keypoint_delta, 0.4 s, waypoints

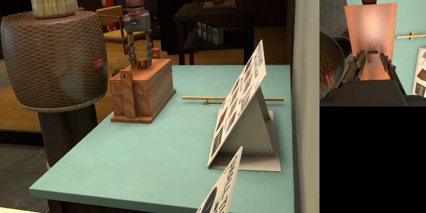R -101 343 1422, 1 100 1, 95 0 -31, 50. Base. Camera 1313, -3 35 93, 100 9 0

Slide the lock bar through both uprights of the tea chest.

R504454501503500498503499498 B500500500
